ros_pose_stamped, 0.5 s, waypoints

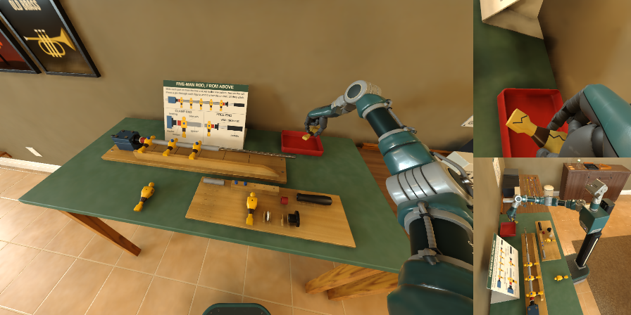R 708 -335 127, 3 -6 -100, 78 63 -2, 11, tips 15 29 124, 15 64 125, 7 45 63, -10 43 56, -22 41 51. Base. Head 0 44. Camera 136 -5 529, 72 0 -70, 0 -100 0
pose: {position: {x: 0.7081, y: -0.3352, z: 0.1267}, orientation: {x: 0.429, y: 0.902, z: -0.023, w: 0.027}}
gripper: {position: 0.0111}
thumb: {thumb_x: 0.0151, thumb_y: 0.0288, thumb_z: 0.1239}
index: {index_x: 0.0150, index_y: 0.0645, index_z: 0.1251}
middle: {middle_x: 0.0067, middle_y: 0.0453, middle_z: 0.0626}
ring: {ring_x: -0.0100, ring_y: 0.0430, ring_z: 0.0560}
little: {little_x: -0.0216, little_y: 0.0414, little_z: 0.0510}
base: {forward: 0.0000, left: 0.0000, turn_left: 0.000}
head: {pan: -0.002, tilt: 0.768}

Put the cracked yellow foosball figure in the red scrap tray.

pose: {position: {x: 0.7555, y: -0.3305, z: 0.0887}, orientation: {x: 0.677, y: 0.734, z: -0.039, w: 0.043}}
gripper: {position: 0.0000}
thumb: {thumb_x: 0.0164, thumb_y: 0.0481, thumb_z: 0.1180}
index: {index_x: 0.0178, index_y: 0.0463, index_z: 0.1189}
middle: {middle_x: 0.0066, middle_y: 0.0451, middle_z: 0.0632}
ring: {ring_x: -0.0101, ring_y: 0.0433, ring_z: 0.0558}
little: {little_x: -0.0212, little_y: 0.0414, little_z: 0.0511}
